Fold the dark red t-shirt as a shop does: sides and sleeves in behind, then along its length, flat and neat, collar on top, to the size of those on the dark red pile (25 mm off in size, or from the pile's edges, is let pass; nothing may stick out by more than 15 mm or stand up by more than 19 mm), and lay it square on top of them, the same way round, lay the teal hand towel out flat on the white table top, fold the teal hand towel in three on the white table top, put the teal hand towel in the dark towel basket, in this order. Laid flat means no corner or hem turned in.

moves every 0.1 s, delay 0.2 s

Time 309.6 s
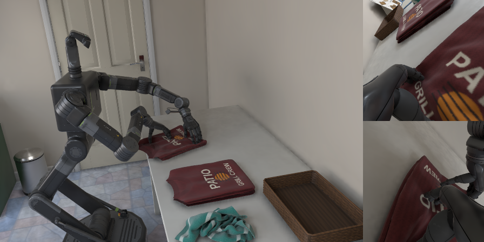C523 R452717697502600501591498542096t516492623i521608623m504608626r487607622l472603603e420686608 L498718690502600498458503591096t515512623i520403626m504394626r488393621l472396603e430652760

R496501502500509501500 L490501488501510501500i501500500
R495500502500509500500 L490501488501510500500
R495501502500509500500t500500501 L490501488500510500500i501500500
R495501502500509500500 L489500487500510501500m500499500
R495501502499509501500 L489500488501509501500i501499500
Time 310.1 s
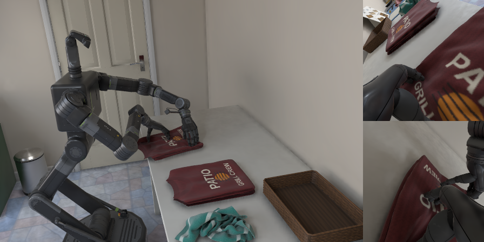C523 R450717699503600501596497527096t516492623i522608623m504606625r487607622l472603603e418688614 L494718684501600498473503596096t515512623i520404627m505393625r488393621l472396603e431653757

R495501501499508501500t501500500i500503498 L489500489501508500500t500501500
R495500501500507500500 L489501490501508500500m499500500
R496501500500506500500 L491501492501506500500i501500500
R497501500500504501500 L494501494501504500500t500499500i501499499
Ri499504498 L496501496
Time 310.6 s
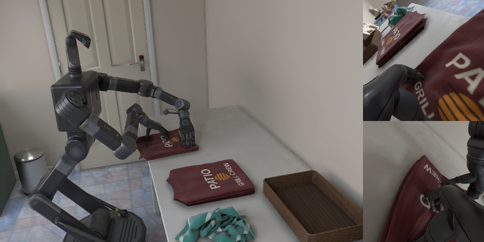C523 R448717700503600500599497513096t515493623i521608623m504606625r487607622l472603603e415690620 L489718679500600497488503599096t515513623i521403627m504393625r487393621l472396603e432655754

Rt502499500 Li501498499
Rm499498501 Li501499500
hold
Li501501501
Ri501504498 Li501502501m500501500
hold
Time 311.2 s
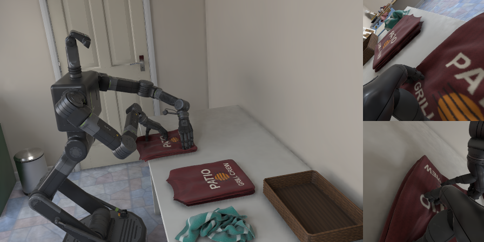C523 R447717700502600500600498509096t516492623i520608623m504606626r487607622l472603603e415690621 L488718678500600498491503600096t515512623i521402626m504393625r487393621l472396603e432655753

Rm500499500 Li500501500
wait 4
Lm501500500
hold
Ri500503498m501499500
Lr500499501
Li500501500
Rt500500499 Lm500499501
Rm500499501
Li500502501r500500499
Rt501501501
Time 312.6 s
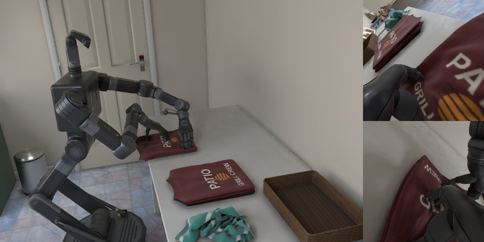C523 R447717700502600500600498509096t516492623i521608623m504606625r487607622l472603603e415690621 L488718677500600497491503600096t515512623i521403626m504394625r487393622l472396603e432655753

Rt501501501i501503498
Li500501500
hold
Li500499499m500500499
hold
hold
